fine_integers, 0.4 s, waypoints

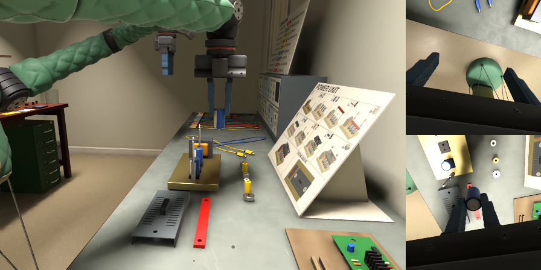R 855 -94 1014, 0 0 -100, 100 -5 0, 24. L 672 310 1091, 0 1 -100, 0 -100 -1, 110. Camera 841 -711 1107, -4 97 -24, 100 4 1
85531,-9371,101440,22746,21661,10,2435,67156,30968,109147,-31326,9,32,10966

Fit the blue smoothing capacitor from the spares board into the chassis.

80702,-1151,98537,22742,21659,-13,35,67123,30988,109142,-31318,10,18,10966
